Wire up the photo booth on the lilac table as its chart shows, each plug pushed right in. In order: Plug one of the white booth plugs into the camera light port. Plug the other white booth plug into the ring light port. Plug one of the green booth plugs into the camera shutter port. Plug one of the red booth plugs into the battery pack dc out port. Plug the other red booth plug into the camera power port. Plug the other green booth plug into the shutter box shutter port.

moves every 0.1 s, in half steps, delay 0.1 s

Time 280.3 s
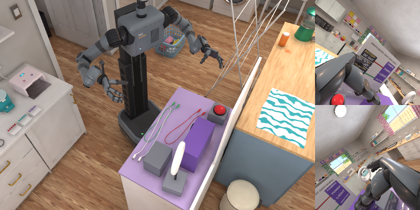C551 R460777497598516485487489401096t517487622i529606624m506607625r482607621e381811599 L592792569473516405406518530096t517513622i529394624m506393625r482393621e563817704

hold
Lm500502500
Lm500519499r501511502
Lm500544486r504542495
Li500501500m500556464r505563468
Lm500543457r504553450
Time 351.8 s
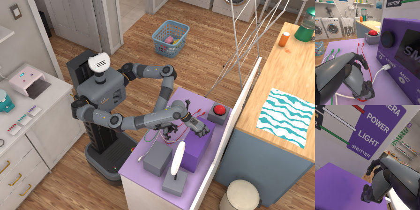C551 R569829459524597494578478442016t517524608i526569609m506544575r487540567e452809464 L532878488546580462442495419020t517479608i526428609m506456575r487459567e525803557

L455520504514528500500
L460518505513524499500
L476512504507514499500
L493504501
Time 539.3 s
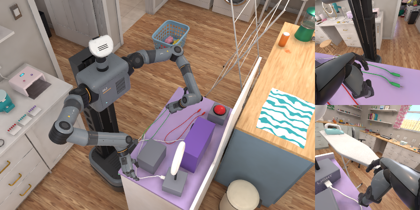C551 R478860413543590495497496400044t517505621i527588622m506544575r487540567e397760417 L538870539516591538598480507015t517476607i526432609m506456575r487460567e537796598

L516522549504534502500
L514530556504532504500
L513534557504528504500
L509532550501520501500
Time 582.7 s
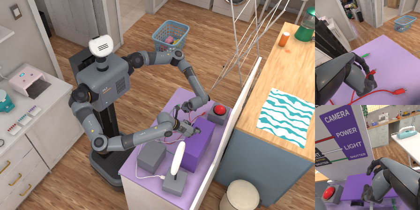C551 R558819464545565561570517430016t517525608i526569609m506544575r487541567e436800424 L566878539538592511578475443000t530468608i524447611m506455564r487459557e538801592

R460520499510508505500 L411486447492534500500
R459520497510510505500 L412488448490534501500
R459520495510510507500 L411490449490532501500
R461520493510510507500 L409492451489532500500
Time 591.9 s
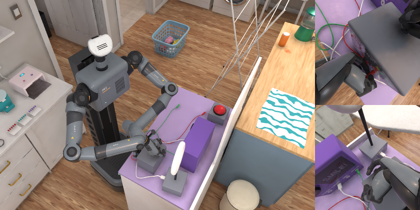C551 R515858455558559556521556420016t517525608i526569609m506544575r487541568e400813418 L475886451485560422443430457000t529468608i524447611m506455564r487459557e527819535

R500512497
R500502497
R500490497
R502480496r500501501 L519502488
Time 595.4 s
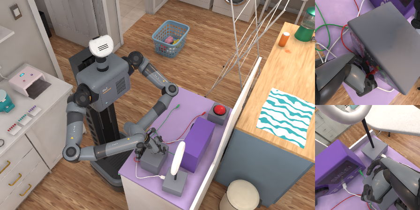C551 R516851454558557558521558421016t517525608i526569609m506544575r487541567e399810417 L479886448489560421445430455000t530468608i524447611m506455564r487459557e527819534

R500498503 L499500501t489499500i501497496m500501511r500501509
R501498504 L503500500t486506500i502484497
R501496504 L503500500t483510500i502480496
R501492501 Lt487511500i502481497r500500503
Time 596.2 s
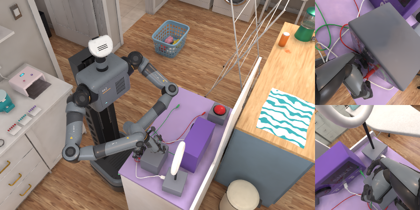C551 R515847454559557558521558421016t517525608i526569609m506544575r487541567e399809416 L478884449488560421445430455019t515477608i527426606m506456574r487460566e527818534

R501456504 L489452535i500498503
R497462500 L484450529i499507502
R499478499 L488468517i499509502
R499494499 Li499508501
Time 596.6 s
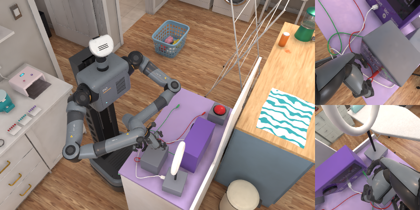C551 R516838455558557558521558421016t517525608i526569609m506544575r487541567e401805415 L477874456489560421445430455019t517476608i527425609m506456574r487460566e531815537

hold
hold
hold
hold
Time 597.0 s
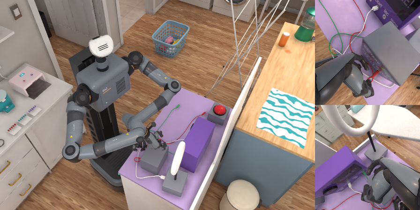C551 R516838455558557558521558421016t517525608i526569609m506544575r487541567e401805415 L477874456489560421445430455015t517476608i526431609m506456574r487460566e531814537

R497500500 L497500500
R497498500 L494500500
R497498500
hold
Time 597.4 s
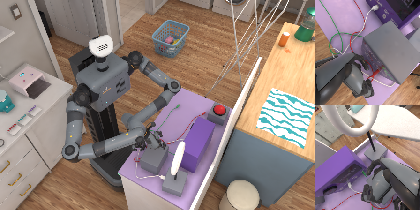C551 R515838455558557558521558421016t517525608i526569609m506544575r487541567e400805415 L476874456489560421445430455015t517476608i526431609m506456574r487460566e531814537

hold
L494482505t500503500i500497500
L490466512t500509500i501492500
L499466531504502496500t500514506i501487506
L515478554510506493500t500516512i501484513
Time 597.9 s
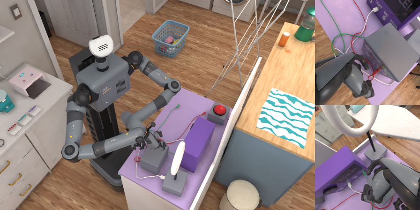C551 R515838455558557558521558421016t517525608i526569609m506544575r487541567e400805415 L475870457489560421445430455020t517479608i526428609m506456574r487460566e531813536

L533488573513506493500t500518515i501486514
L547496582517504492500t500518510i501485509
L559500579520502492500t500518503i501487503
L566502573520498495500t500513499i501489500
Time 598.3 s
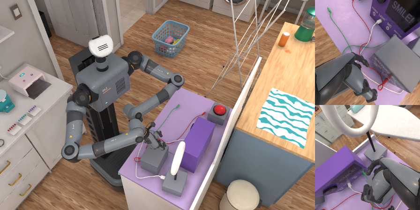C551 R515838455558557558521558421016t517525608i526569609m506544575r487541567e400805415 L481867472489568427439438451052t517500623i528408624m506456574r487460566e537807545

L572502567521494496500i501492499
L575502564521490496500
L578502562521484499500
L579502560520480501500i500499500
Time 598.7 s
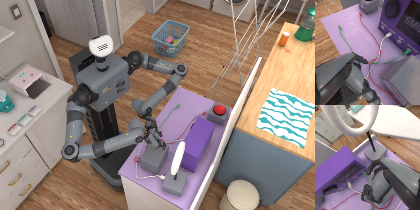C551 R515838455558557558521558421016t517525608i526569609m506544575r487541567e400805415 L497868488494579439440448440070t517513622i529395624m506456574r487460566e543800561

L579502560520478503500
L578502562518476505500
L573500560518472505500
L571500557517468506500
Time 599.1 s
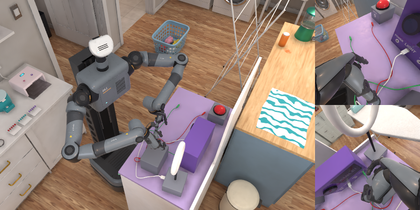C551 R515838455558557558521558421016t517525608i526569609m506544575r487541567e400805415 L514869502501587450452457424070t517513622i529396624m506456574r487460566e543793577

L566500553514468506500
L562502548514468506500
L558502544514466506500
L555502541511466506500
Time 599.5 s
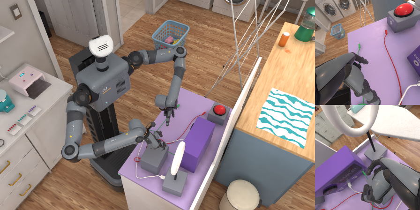C551 R515838455558557558521558421016t517525608i526569609m506544575r487541567e400805415 L529869515507592462474464410070t517513622i529396624m506456574r487460566e542788587

L554504540510466505500
L551504540510466505500
L549504537510466505500
L547504535510466505500
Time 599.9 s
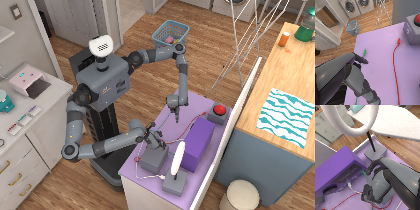C551 R515838455558557558521558421016t517525608i526569609m506544575r487541567e400805415 L541870524512595472501472404070t517513622i529396624m506456574r487460566e540786592

L549504534510466502500
L547506532510468502500
L546506531511466500500
L546508531510466499500
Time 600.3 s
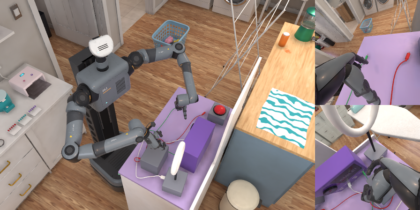C551 R515838455558557558521558421016t517525608i526569609m506544575r487541567e400805415 L552871532515597483526479406070t517513622i529396624m506456574r487460566e539787594

L544508530511466497500
L543508528511468497500
L543510525513468496500
L542510527514468495500
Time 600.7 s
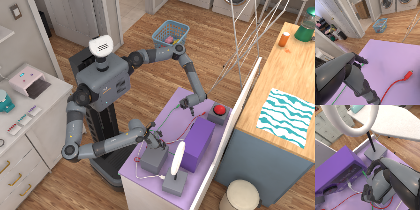C551 R515838455558557558521558421016t517525608i526569609m506544575r487541567e400805415 L562873540519598496550487414070t517513622i529396624m506456574r487460566e540789592

L543510525514468495500
L542512524516470493500
L539514521519472491500
L538516519521472491500
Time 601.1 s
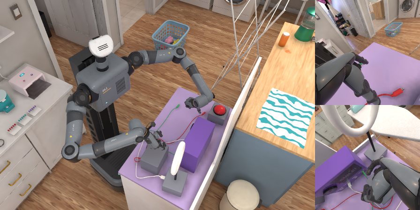C551 R515838455558557558521558421016t517525608i526569609m506544575r487541567e400805415 L572876546522597512569494428070t517513622i529396624m506456574r487460566e541792588

L534518515524476491500
L528518509524482491500
L514512503516490493500
hold
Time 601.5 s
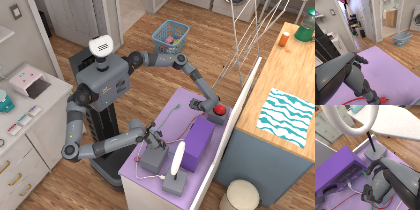C551 R515838455558557558521558421016t517525608i526569609m506544575r487541567e400805415 L579879550523592531580500440070t517513622i529396624m506456574r487460566e543798578

L500500503501500499500
hold
L500500500
hold
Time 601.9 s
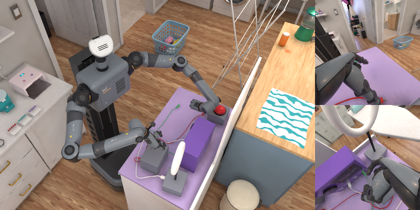C551 R515838455558557558521558421016t517525608i526569609m506544575r487541567e400805415 L580880551524590536582501442070t517513622i529396624m506456574r487460566e543799576

hold
hold
hold
hold
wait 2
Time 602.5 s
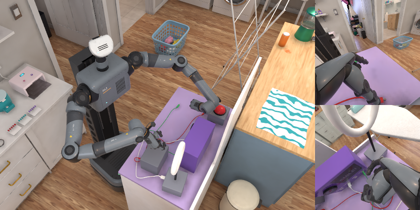C551 R515838455558557558521558421016t517525608i526569609m506544575r487541567e400805415 L580880550524590536581501442070t517513622i529396624m506456574r487460566e543799576

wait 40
L500502500
L503514497
L506528492
L506532492
L504530496
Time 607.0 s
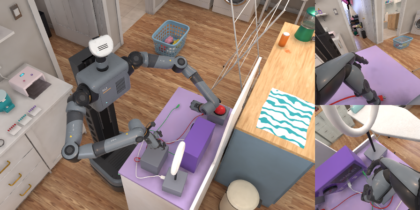C551 R515838455558557558521558421016t517525608i526569609m506544575r487541567e400805415 L580882550524590536582501442070t517513622i529396624m506456574r487460566e542801574

L501526499
L500520500
L500514500
L500510500
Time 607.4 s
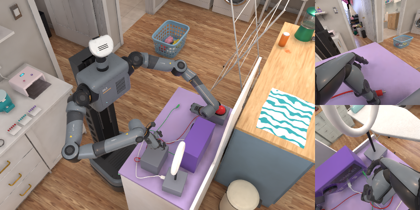C551 R515838455558557558521558421016t517525608i526569609m506544575r487541567e400805415 L581888549524590536582501442070t517513622i529396624m506456574r487460566e542804571

hold
hold
hold
hold
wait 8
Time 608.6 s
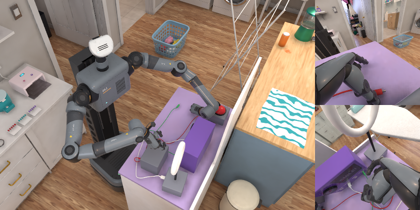C551 R515838455558557558521558421016t517525608i526569609m506544575r487541567e400805415 L581890549524590536581501442070t517513622i529396624m506456574r487460566e542805570

hold
Lt500497501i500501500
L499500501499500501500t500488502i499506501
L496500504t500483500i499511500
L493500507t500485497i499509500
L490502510t500487492i500506498
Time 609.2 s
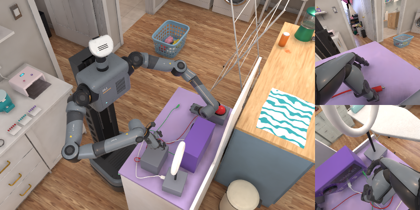C551 R515838455558557558521558421016t517525608i526569609m506544575r487541567e400805415 L581890549524590535581501442054t517502623i528406626m506456574r487460566e542805571

L488502511t500486486i500507493
L490500512t500487488i499510487
L488500511t500489492i499511485
L488500511t500490497i499510490
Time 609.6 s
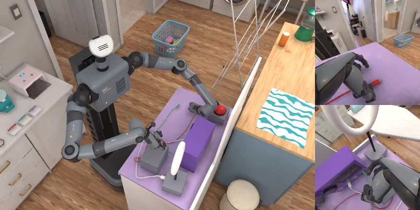C551 R515838455558557558521558421016t517525608i526569609m506544575r487541567e400805415 L579890552524590535581501442034t517486611i527416619m506456574r487460566e542804575

L490500510t500494499i499510496
L491500508t500498500i500503500
L496500507t501493498i500504498m500500499r500500499
L497498503t500502500i500503500m500500501r500500501
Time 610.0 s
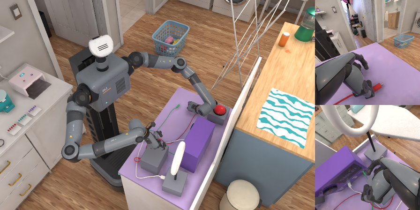C551 R515838455558557558521558421016t517525608i526569609m506544575r487541567e400805415 L576890554524590535581501442019t517478608i526428610m506456574r487460566e541803577

L499488501t500499500i500504500
L501478499t500500499i500505499m500500501r500499500
L503474497t501487496i499513494m500500497r500500497
L503476497500498500500t500501500i500502499m500500499r500500499
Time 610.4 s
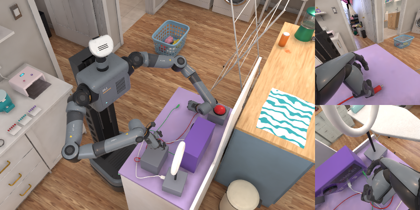C551 R515838455558557558521558421016t517525608i526569609m506544575r487541567e400805415 L576887554524591535581501442014t518475607i526433608m506456575r487459567e542802579

L503482492497494497500t499502501i500497501r500500501
L502488484495490494500i501493503m500500502r500500502
L500492483493488493500
L500492483492488491500
